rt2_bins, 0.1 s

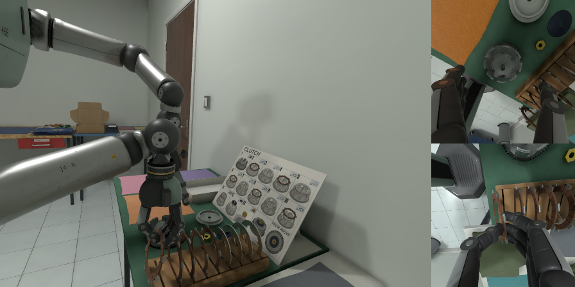R 410 -203 142, 0 0 -100, 100 1 0, 0, tips 0 -7 144, 23 7 146, 0 8 146, -23 8 146. L 480 -11 154, 0 0 -100, 51 -86 0, 126, tips 0 76 145, 23 -74 147, 0 -74 147, -23 -74 147. Base. Camera 296 -658 458, 46 86 -19, 89 -46 7

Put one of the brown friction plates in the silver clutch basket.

0 127 130 134 127 125 128 254 128 128 128 128 128 128 128 128 128 128 128 128 128 128 128 128 128 128 0 128 128 128 128 128 128 128 128 128 128 128 128 128 128 128
